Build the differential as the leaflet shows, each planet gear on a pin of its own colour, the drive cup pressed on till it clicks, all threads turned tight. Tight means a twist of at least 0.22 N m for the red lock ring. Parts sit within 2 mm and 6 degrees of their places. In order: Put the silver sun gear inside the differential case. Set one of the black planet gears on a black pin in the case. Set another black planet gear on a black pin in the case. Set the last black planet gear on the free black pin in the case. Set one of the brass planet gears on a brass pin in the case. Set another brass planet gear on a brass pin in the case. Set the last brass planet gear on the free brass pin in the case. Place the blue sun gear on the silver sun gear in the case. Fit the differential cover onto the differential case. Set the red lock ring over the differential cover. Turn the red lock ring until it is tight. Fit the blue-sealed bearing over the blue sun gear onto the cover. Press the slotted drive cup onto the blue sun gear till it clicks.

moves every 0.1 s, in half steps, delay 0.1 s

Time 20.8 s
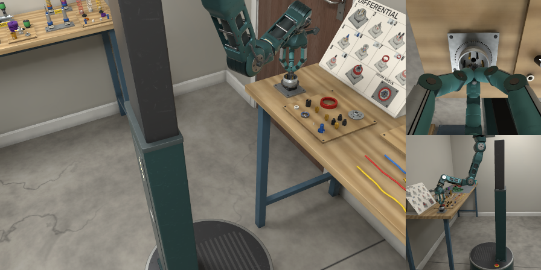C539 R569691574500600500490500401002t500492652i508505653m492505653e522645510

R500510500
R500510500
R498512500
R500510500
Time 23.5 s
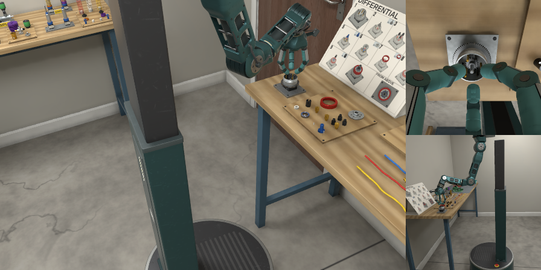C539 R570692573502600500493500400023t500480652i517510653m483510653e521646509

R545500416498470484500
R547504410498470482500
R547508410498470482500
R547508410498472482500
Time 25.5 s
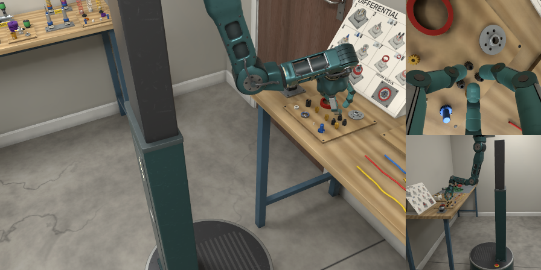C539 R599699519534593511559488420017t500482651i514508652m486508651e525647491

R514512506492500530500t500503499i497498499m503498499
R510512504492500530500t500501500i501501501m499501501
R504514502492500530500i503502502m497502502
R504514502492500526500
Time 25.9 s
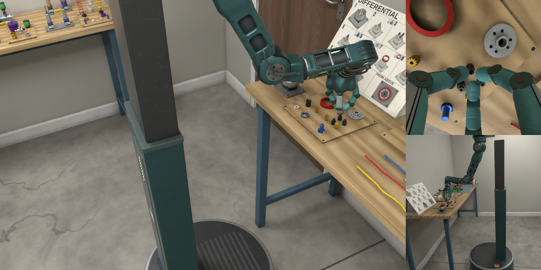C539 R602701520513599504561495421010t500485651i511506650m489506650e540641494

R502518500494500516500i502501501
R500520500
R498518500500500502500
R500512500
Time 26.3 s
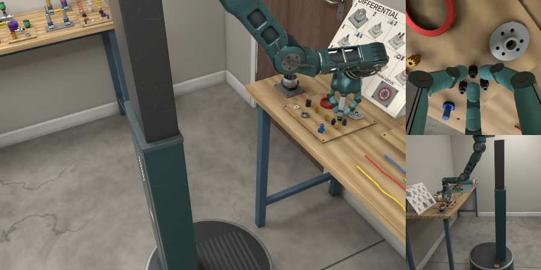C539 R602705520500600500561500421017t500483652i514508653m486508653e548636496

R500506500
hold
R500502500
hold
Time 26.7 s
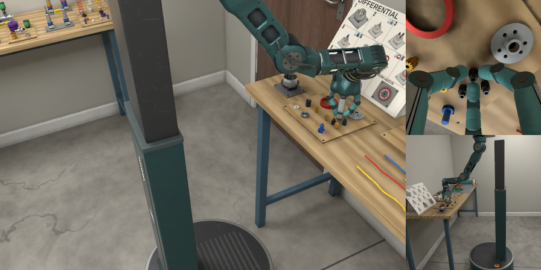C539 R602707520500600500561500421017t500483652i514508653m486508653e549636496

Rt500502500i497499500m503498500
Rt500504500i496497500m505497500
Rt500504500
Rt500504501i495497500m505497500
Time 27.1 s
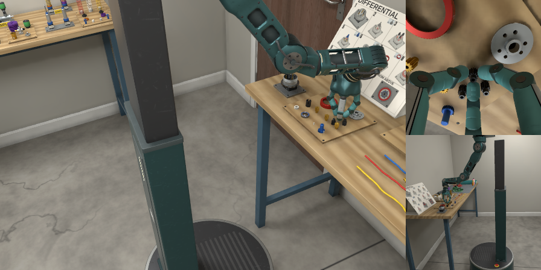C539 R602707520500600500561500421013t500485652i513507653m487507653e549636496

Rt500504501i495497500m505497500
Rt500505500i499500500m501499500
R500500500t500503498i496498497m505497497
Rt500506496i491495494m509495494
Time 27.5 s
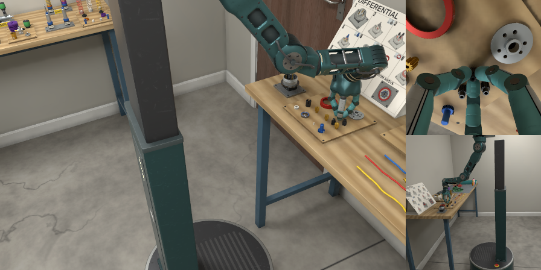C539 R602707520500600500561500421006t500488654i510506654m491505654e549636496

R500500500i490494494m510494494
R500494500i491495495m508495495
R500484500
R500470500
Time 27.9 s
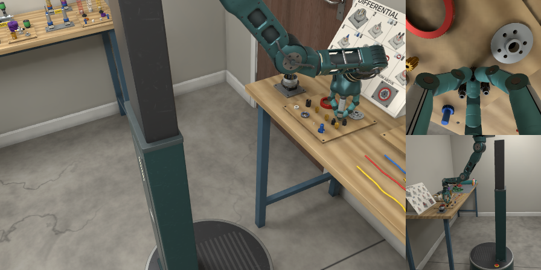C539 R602707520500600500561500421004t500489652i509505652m492505652e549636496

R498462504t500506497
R486462522
R470468542500502500500
R456476564
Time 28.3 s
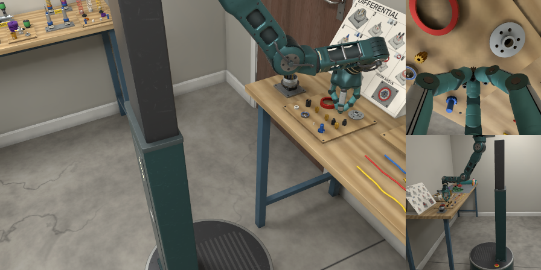C539 R601700522500600500561500421004t500489652i509505652m492505652e547637497

R448478576
R444480582500502500500
R444482582
R443484582500502500500
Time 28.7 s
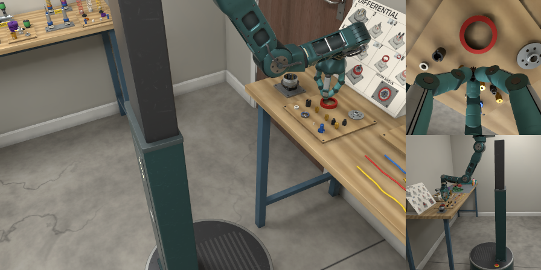C539 R590695537500600500560500420004t500489652i509505652m492505652e539641501

R444484580
R443486582
R444488582502502500500
R448492576
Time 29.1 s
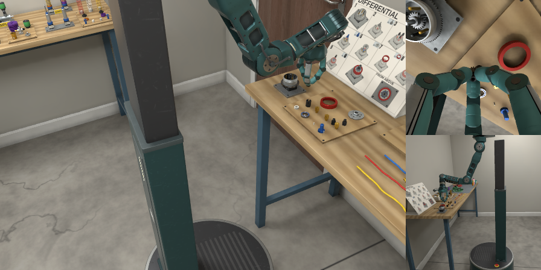C539 R579691554500600499559499419004t500489652i509505652m492505652e532643507

R454494568502502500500
R464500554500502502500
R474504540
R486504520500502500500
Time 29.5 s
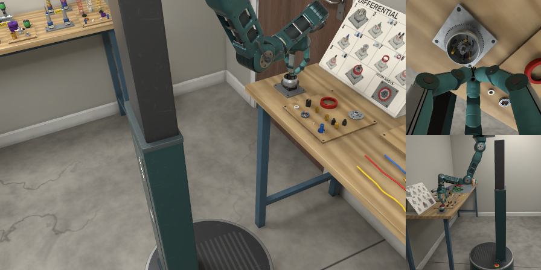C539 R569690568500600500558499418004t500489652i509505652m492505652e529643512

R496502506
R500500500502500500500
hold
R500500498
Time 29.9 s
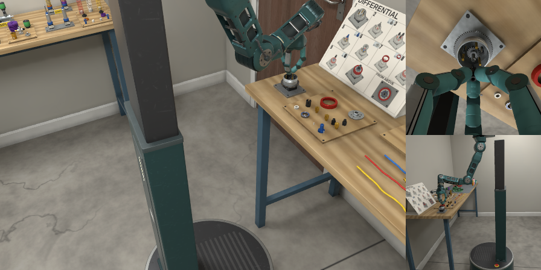C539 R567691571500600500557500418004t500489652i509505652m492505652e528643513

R500504498
R500508498
R500510498
R500510498
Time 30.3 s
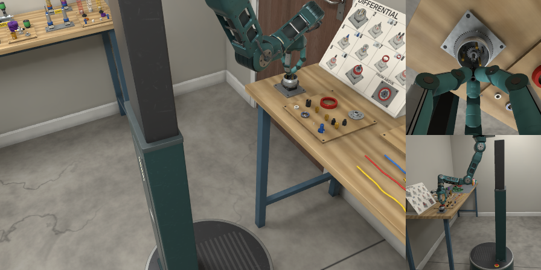C539 R567692570500600500557500418004t500489652i509505652m492505652e528643513

R500510500
R500510500
R500510500
R500510500
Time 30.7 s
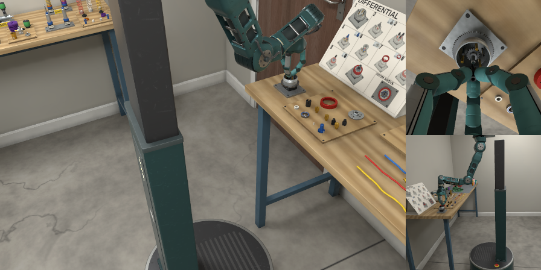C539 R567694570500600500557500418004t500489652i509505652m492505652e528643512

R500510500
R500508500
hold
R500502500t500506496i493495495m507496496
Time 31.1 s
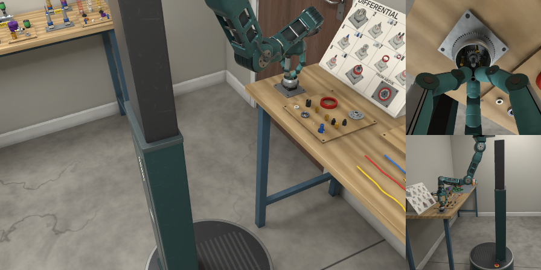C539 R567696570500600500557500418004t500489652i509505652m492505652e528643512

Ri493495495
Ri493495496
Rt500505498i495496497m505497497
R500498500t500502499i498499499m502499499
